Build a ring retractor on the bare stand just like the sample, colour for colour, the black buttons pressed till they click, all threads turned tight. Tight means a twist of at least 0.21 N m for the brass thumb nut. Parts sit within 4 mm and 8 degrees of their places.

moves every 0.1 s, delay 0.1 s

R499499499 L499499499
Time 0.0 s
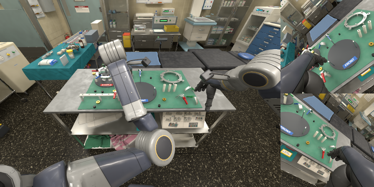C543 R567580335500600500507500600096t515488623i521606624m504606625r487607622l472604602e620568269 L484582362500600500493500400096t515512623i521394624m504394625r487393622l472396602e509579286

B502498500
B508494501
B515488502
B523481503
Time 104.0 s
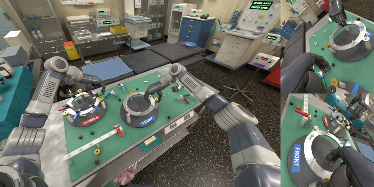C543 R518621371500600500400500502047t521512625i524574625m506574625r490540566l479539560e581578308 L436604370500600500418500443040t515481624i524426625m506426625r490460566l478461560e397592294

R494499514t495509499
R502500515t492505500
R510501513t491501500
R515500507t492498500
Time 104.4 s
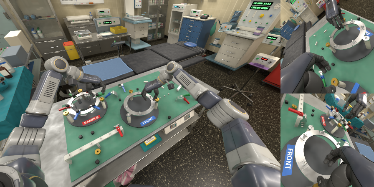C543 R516621377500600500400500502033t520526624i524574625m506574625r490540566l479539560e576576311 L437604370500600500418500443040t515481624i524426625m506426625r490460566l478461560e398592295

R518500500t493495500
R517500493t496492501
R512500487t499490502
R506500484t503490502
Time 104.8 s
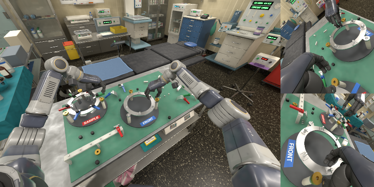C543 R522620376500600500400500502035t509524623i524574625m506574625r490540566l479539560e580577309 L437604370500600500418500443040t515481624i524426625m506426625r490460566l478461560e398592294

R499501482t507493501
R492500484t509498501
R486500489t510503500
R483500495t508507500e493497504
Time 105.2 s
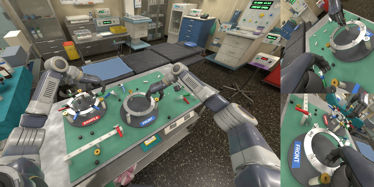C543 R521621371500600500400500502049t512510625i524574625m506574625r490540566l479539560e583580307 L436604370500600500418500443040t515481624i524426625m506426625r490460566l478461560e397592294

R482499502t505510500
R486499509t500513499
R493499515t495513499
R501499516t493510499
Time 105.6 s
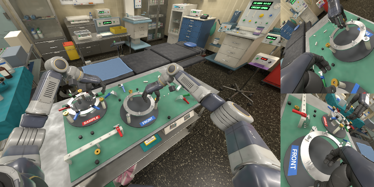C543 R516621373500600499400500502042t527517624i524574625m506574625r490540566l479539560e578578310 L437604370500600500418500443040t515481624i524426625m506426625r490460566l478461560e397592295

R509500514t490504500
R515501507t491499500
R517500499t493497500
R516499492t496493501
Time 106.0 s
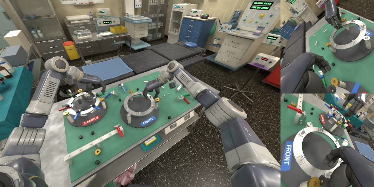C543 R519621378500600500400500502032t514527623i524574625m506574625r490540566l479539560e577576310 L437604370500600500418500443040t515481624i524426625m506426625r490460566l478461560e398592294

R510499486t499493501
R505500484t503492501
R498500482t507494501
R491499484t510498501
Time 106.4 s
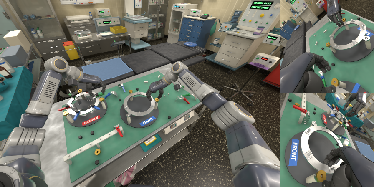C543 R523621374500600501400500502042t506517624i524574625m506574625r490540566l479539560e583579307 L437604370500600500418500443040t515481624i524426625m506426625r490460566l478461560e397592294

R486499488t510503501e499501501
R482500495t508507500e493498504
R482499503t505510500
R485499510t501512499
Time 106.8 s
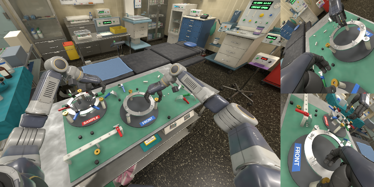C543 R518621371500600500400500502049t520510625i524574625m506574625r490540566l479539560e581579308 L436603370500600500418500443040t515481624i524426625m506426625r490460566l478461560e397592295

R492499515t496513499
R500500516t493510499
R509500514t491504500
R514500507t491499500
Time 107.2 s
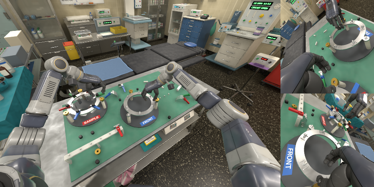C543 R517621377500600500400500502031t521528623i524574625m506574625r490540566l479539560e576576311 L437604370500600500418500443040t515481624i524426625m506426625r490460566l478461560e398592294

R517499499t491495500
R516499492t493492501
R512500487t497490501
R506501484t501489502
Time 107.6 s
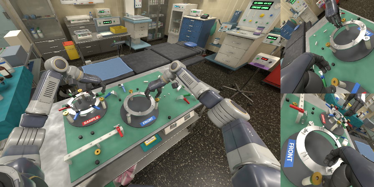C543 R522621376500600500400500502033t508526623i524574625m506574625r490540566l479539560e580577309 L437604370500600500418500443040t515481624i524426625m506426625r490460566l478461560e398592294

R499501482t506491502
R492500484t510496501e506503496
R486499488t511501501
R482499495t510506500
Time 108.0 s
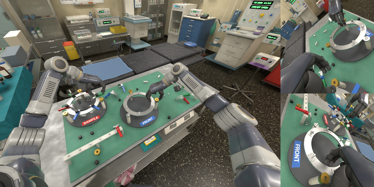C543 R521621371500600500400500502049t510510624i524574625m506574625r490540566l479539560e583579307 L436604370500600500418500443040t515481624i524426625m506426625r490460566l478461560e397592294

R481499502t507510500
R485499509t502513499
R492499514t496514499
R500499516t494512499
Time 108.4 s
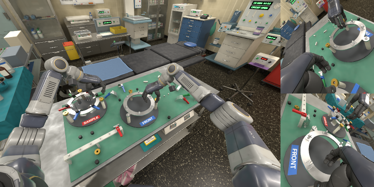C543 R516621373500600499400500503045t528514624i524574625m506574625r490540566l479539560e578578310 L437604370500600500418500443040t515481624i524426625m506426625r490460566l478461560e397592295

R508499516t491507500
R515500510t489500500
R520500503t489496501
R521499494t491494501
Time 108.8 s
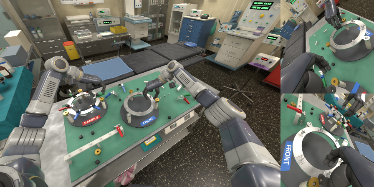C543 R520621379500600500400500502031t516528623i524574625m506574625r490540566l479539560e576576311 L437604370500600500418500443040t515481624i524426625m506426625r490460566l478461560e398592294

R518499484t497494501e521504491
R512500483t502495500
R507501490t504497500m500495499
Rt503498500
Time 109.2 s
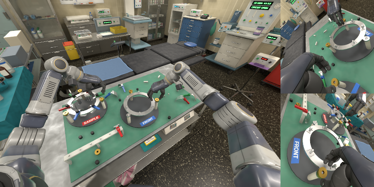C543 R526621374500600500400500502039t513520624i524574625m506575626r490540566l479539560e583578307 L437604370500600500418500443040t515481624i524426625m506426625r490460566l478461560e397592294

R499499499m500500499
Rm500501500
R500499498t501505500i500495500m500495500
R502501498m500496500
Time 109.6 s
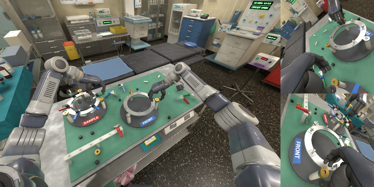C543 R526621374500600500400500502039t515520624i524574625m506574625r490540566l479539560e583578307 L437604370500600500418500443040t515481624i524426625m506426625r490460566l478461560e397592294

Rt500504500i500495500m500495500
Rt500503500i500495500m500495500
Rt500503500i500495500
Rt500503500i500495500m500495500
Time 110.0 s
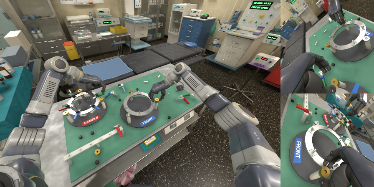C543 R526622374500600500400500502027t515525624i524567625m506567625r490540566l479539560e583578307 L437604370500600500418500443040t515481624i524426625m506426625r490460566l478461560e397592294

Rt500504500i500495500m500495500
Rt500499500i500497500m500495500
Ri499500500m500495500
Rt500506499i499497499m500499499
R501500498500508500500t501513497i499495498m500498498r500500497l500500498
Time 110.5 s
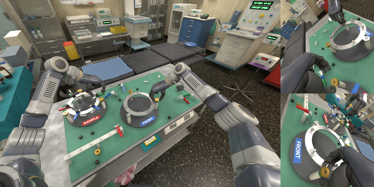C543 R526622374500600500400500502023t515525624i524563626m506562626r490540566l479539560e584578307 L437604370500600500418500443040t515481624i524426625m506426625r490460566l478461560e397592294

R501500498500522500500t501510498
R501500498500532500500t501510498m500497499r500500497l501500497
R500499498500535500500t503510498i499495499r500500497e522504485
R500499498500535500500t504510498i499494499m500496499r500500497l501501497
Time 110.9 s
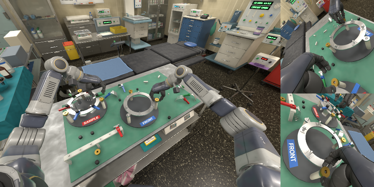C543 R526622374500600500407500536020t513527624i524563625m506563625r490540563l479539557e592581301 L437604370500600500418500443040t515481624i524426625m506426625r490460566l478461560e397592294

R499500498500535501500t505512497i499493498m500494498r500500497
R499500498500535501500t505513497r500500497l500500498
R499499498500536500500t506514496i499493498m499494497r500501497l500500498e505493499
R499499498500536500500t507514496l500500498
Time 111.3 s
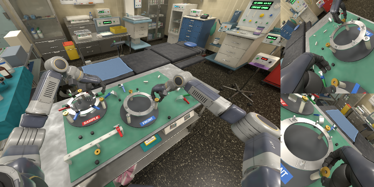C543 R526622374500600500437500578019t511528624i524562625m507563625r491540559l479540554e597580298 L436604370500600500418500443040t515481624i524426625m506426625r490460566l478461560e397592294

R499500499500536500500t509514497m499493497l500501498
R498499499500536500500r499501498e487496511
R498499499500535500500
R498499499500535500500t511513497r499501499l500501499
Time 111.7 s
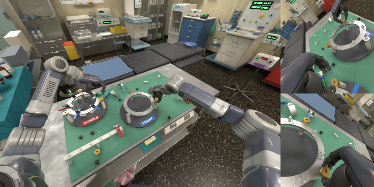C543 R526622374499600501492499600019t509528624i524561625m506563625r490542556l479541551e593579301 L436604370500600500418500443040t515481624i524426625m506426625r490460566l478461560e397592294

R497499499499536500500t513514497r500502499e472497518
R497499498499529499500
R497499498500515499500
hold
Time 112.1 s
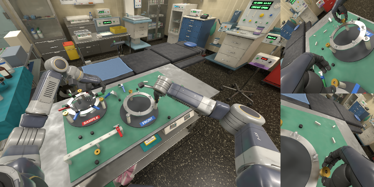C543 R526622374500600501529500596019t516529624i524561625m506565625r490543556l478542551e585578306 L437604370500600500418500443040t515481624i524426625m506426625r490460566l478461560e397592294

Rt505513496m500490496
hold
Rt503506498i499497499m500495498
Rt500500501i500499500m499500500
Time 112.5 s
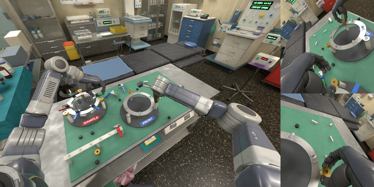C543 R526622374500600501530499595019t516528624i524560625m506565625r490543556l478542551e585578306 L437604370500600500418500443040t515481624i524426625m506426625r490460566l478461560e397592294

Rt500499500i500502500m500501500
Rt500498500i500503500m500503500
Rt500496500i500504500m500503500
Rt500495500i500507500m500504500r500499502l500499501
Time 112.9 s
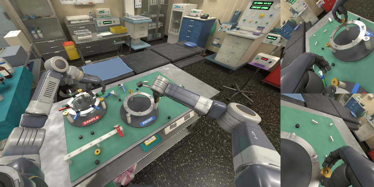C543 R525622374500600500531500595025t516526624i524564625m505568626r490543556l478542551e585578307 L437604370500600500418500443040t515481624i524426625m506426625r490460566l478461560e397592294

Rt500497500i500506500r500496503l501497503
Rm501501500r500499505l501498505
Ri500502500r500499504
Rt499500500r500501505l500500502
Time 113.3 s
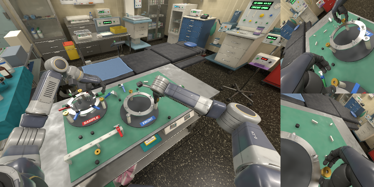C543 R525622374500600500531500595032t516523624i524570625m506571626r490541561l479539555e585578307 L437604370500600500418500443040t515481624i524426625m506426625r490460566l478461560e397592294

Rl500500502
Rr500500503
Rl500500502
Rr500500502
R501499499500491500500r500499501l500500502
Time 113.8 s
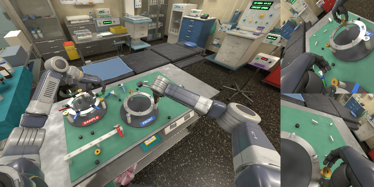C543 R526622374500600500531500595033t515523624i524570625m506571626r490541565l478539558e585578307 L437604370500600500418500443040t515481624i524426625m506426625r490460566l478461560e397592294

R502500499500474500500r500499501
R503500498500463501500t500505500i500495500m500494499e527500484
R503499498500461501500
R503498499501470500500t500505500i500495500m500494500l501500500
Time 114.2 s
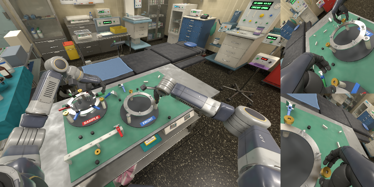C543 R526622374500600500491500600027t515525624i524568625m506567625r490540566l478539559e594578301 L437604370500600500418500443040t515481624i524426625m506426625r490460566l478461560e397592294

R501499500501485500500t500502500i500495500m500495500
Rt500499500i500495500m500495500
Rt500502500i500499500m500499500
Rt501516495i499495498m500495497r500500499l500500499
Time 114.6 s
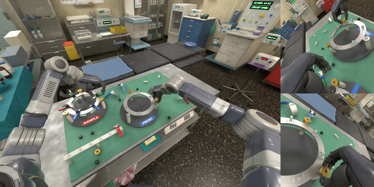C543 R526622374500600501471499596022t515525625i524563626m506563626r490540566l479539559e596579299 L437604370500600500418500443040t515481624i524426625m506426625r490460566l478461560e397592294

Rt503529490i498490496m499490495r500500497l500500497
Rt504535485i497485494m499485492
R500499499t504533486m499485493r500500497l501500497
R500499499500506500500i498484494m500485493r500500497
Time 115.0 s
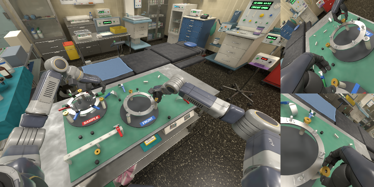C543 R526622374500600500471500596018t514529624i523563625m505562625r490540563l479539556e596579299 L437604370500600500418500443040t515481624i524426625m506426625r490460566l478461560e397592294

R500500499500515500500i498484494r500500497l501501498
R500501499500521500500r500500497l500500498e489499508
R500501499500524500500
R500502499500524500500t509532487m499483493r500501497l500500498
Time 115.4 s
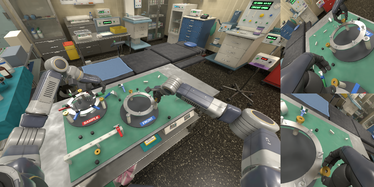C543 R526622374500600500494500600018t510530623i524562625m507563625r491540560l479540554e592579302 L437604370500600500418500443040t515481624i524426625m506426625r490460566l478461560e397592294

R501502500500524500500e483499511
R501502499499524500500t515532487i497487496m498482492
R501502499499525500500t517532487r499501499l500501499
R502502499499525500500t519532487m498481491
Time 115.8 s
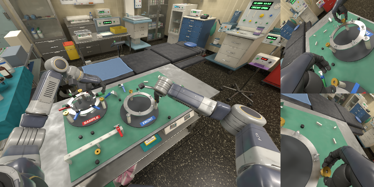C543 R526622374499600501529500596016t505531623i524560624m506564625r491541557l479540552e585579307 L437604370500600500418500443040t515481624i524426625m506426625r490460566l478461560e398592295

R502502499499525500500e477498511
R503502498499525499500i498490496r500501499l500501499
R504502497499525499500
R504502497499525500500t515532486i498492496m500478490r500502499
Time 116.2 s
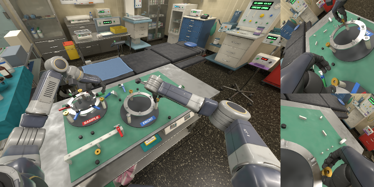C543 R526622374500600501560500580016t509531623i524557624m505566626r490542556l478541551e576578311 L437604370500600500418500443040t515481624i524426625m506426625r490460566l478461560e398592294

R503502498500525500500
R503502498499520500500t518531486i497491496
R503502497499511500500t521531486m498476489
hold
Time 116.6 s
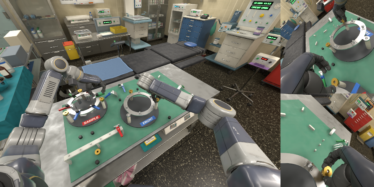C543 R526622374500600501581500559015t505532622i525557623m508567626r490543556l478541551e568578313 L437604370500600500418500443040t515481624i524426625m506426625r490460566l478461560e398592294

Rt524531486m496475488
hold
R504501497t514516495i498496498m499487495
R504498498t500499500i500499500m506499500
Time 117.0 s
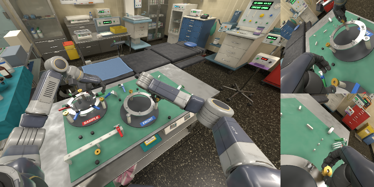C543 R526622374500600501581499558014t506533622i525557624m502566626r490543556l478541551e568578313 L437604370500600500418500443040t515481624i524426625m506426625r490460566l478461560e398592294

R504497498t499498500i500501500m506502500
Rt499498500i500503500m503502500e500495501
Rt500497500i500504500m502503499
Rt503492500i500509500m501506499r500499502l500499501
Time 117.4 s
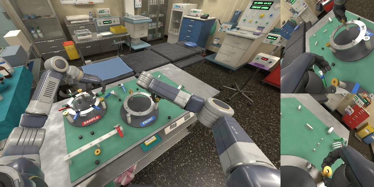C543 R526622374500600501582500557021t505529623i526560624m509570626r490543556l478541551e568577313 L437604370500600500418500443040t515481624i524426625m506426625r490460566l478461560e398592294

Rt507489501i499513501m498506499r500496503l501498505
Rt507492501i498513501m497503499r500499505l500499504
Rt505497501i498506501m497500500r500499503l500499503
Rt503500501r500500502l500499504
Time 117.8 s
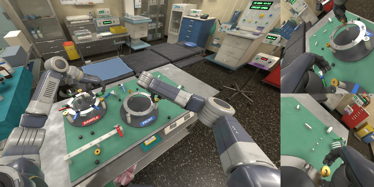C543 R526622374500600500582500557041t512519624i525575625m508575625r490541560l478540555e568577313 L437604370500600500418500443040t515481624i524426625m506426625r490460566l478461560e397592294

R501497499r500501504l501499504
R501492498t502500500r500501504
R501491498t501500500r500500502
Rr500499502l500500501
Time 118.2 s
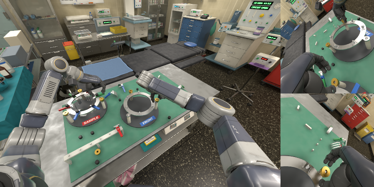C543 R526620374500600500582500557040t515519624i524574625m507575625r490541564l479539559e568576313 L437604370500600500418500443040t515481624i524426625m506426625r490460566l478461560e397592294

R501499499
hold
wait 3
R502500498
hold
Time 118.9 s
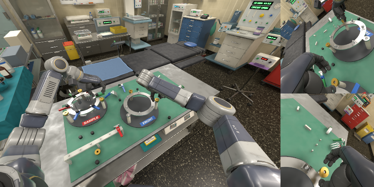C543 R526619374500600500582500557040t515519624i524574625m507575625r490540566l478539560e568576313 L437604370500600500418500443040t515481624i524426625m506426625r490460566l478461560e397592294

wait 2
Rt500499500i499502500m500499500
Rt500493501i498509502m499490495
Rt500481501i495520501m498478480
Rt501474500i495525499m499472461
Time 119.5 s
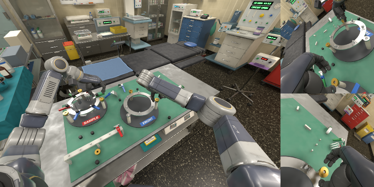C543 R526619374500600500582500557044t515515625i523581627m506567622r490540566l478539560e568576313 L437604370500600500418500443040t515481624i524426625m506426625r490460566l478461560e397592294

Rt501477498i494520497m501482458
Rm501494474
Rm501499490
Rm500499496
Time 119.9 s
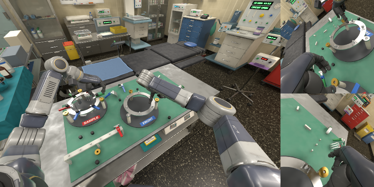C543 R526619374500600500582500557071t515489623i516605624m506544577r490540566l478539560e568576313 L437604370500600500418500443040t515481624i524426625m506426625r490460566l478461560e397592294

hold
R500493497500498500500t499512501i499492501m500500499
R497482495499495500500t499516501i499489501
R490477489498488498500t500514501i500488501
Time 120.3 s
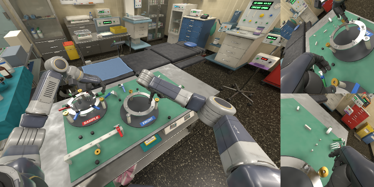C543 R526617373500600500581500559061t515496624i515599625m506543574r490540566l478539560e569575313 L437604370500600500418500443040t515481624i524426625m506426625r490460566l478461560e397592294

R481479481497477497500t500511500i500488500
R476486476497470496500t500512500i500488500e507492500
R474493474497468495500t500512500i500489500e506493500
R473499474497468495500t500505500i500493500e503496500
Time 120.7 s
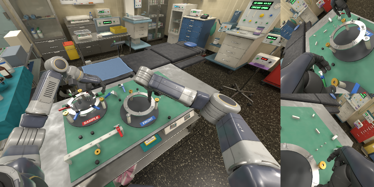C543 R517610365506600497555499583037t515512625i515583625m506543574r490540566l478539560e571571314 L437604370500600500418500443040t515481624i524426625m506426625r490460566l478461560e397592294

R473503474497468495500t500502500i500495500m500500499l501500499e504499499
R473504473498467495500m500500499l501500500e503500499
R473505472499467494500t500502500i500496500m500501500e501499500
R473505472500468494500t500500499i500498500m500500501e501500500
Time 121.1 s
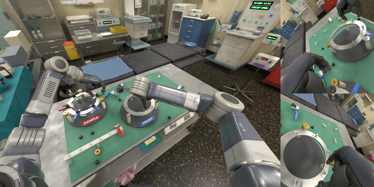C543 R505611354516599499508500600029t515516625i515577625m506544574r490540566l479539559e572571313 L437604370500600500418500443040t515481624i524426625m506426625r490460566l478461560e398592294

R473505473501468495500t501507499i501493499m500500499r500500499l500501499e500500500
R474505472501468495500t500503500i500499500m500499500r500500501l500501500e499500500
R474505472502468495500t500504500i500496500r499500500e498498501
R474505472503467495500t499499500i499502500m500500501r500500501l500500501e498498501
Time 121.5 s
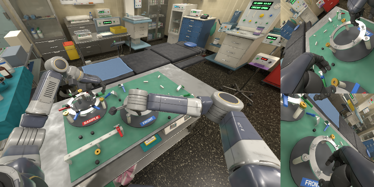C543 R493614343523597510460500592023t515520624i516573625m506543574r490540566l479540559e571570314 L437604370500600500418500443040t515481624i524426625m506426625r490460566l478461560e398592294

R474505472503467495500t500499500e498499501
R474505472504468496500e498498501
R475506471505468497500e499498501
R476505472505467497500
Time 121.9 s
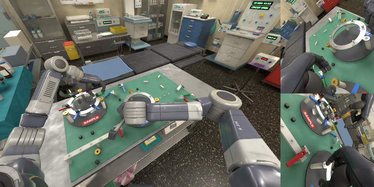C543 R481616332521594527421500562024t515520624i515574625m506543574r490540566l479539560e569569315 L437604370500600500418500443040t515481624i524426625m506426625r490460566l478461560e398592294

R476505472505467497500
R476505472505468499500
R476506472505468500500e498496501
R476506473506467500500
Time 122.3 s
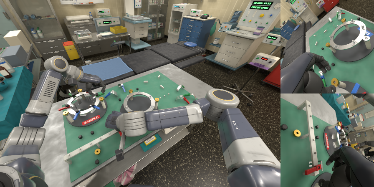C543 R470618321507590542401500517024t515520624i515574625m506543574r490540566l479539560e567568315 L437603370500600500418500443040t515481624i524426625m506426625r490460566l478461560e398592295

R477507473506467500500
R477509473506468501500
R477512474506468502500e489494502
R477519475505468503500e487491503
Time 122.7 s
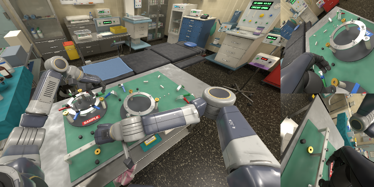C543 R458622309484586548405501468024t515520624i515574625m506543574r490540566l479539560e563566316 L437603370500600500418500443040t515481624i524426625m506426625r490460566l478461560e398592295

R478528476504469503500
R483532482503475503500
R491529490502486503500
R497521495501494502500
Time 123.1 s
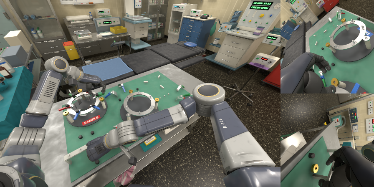C543 R448634301462582542426500433024t515520624i515574625m506543574r490540566l479539560e556565317 L437604370500600500418500443040t515481624i524426625m506426625r490460566l478461560e398592295

R501510497
hold
hold
hold
